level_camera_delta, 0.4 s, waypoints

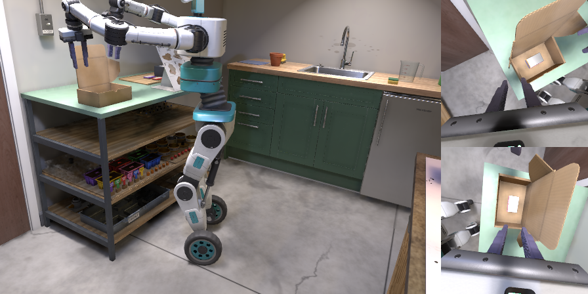R -536 228 1779, -14 99 4, -87 -14 48, 38. L -630 251 1580, -5 97 24, 74 -13 65, 38. Base. Camera 1307, 2 37 93, 100 -5 0

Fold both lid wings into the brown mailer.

R490487550489565501500 L466471537489525511500 B500500500
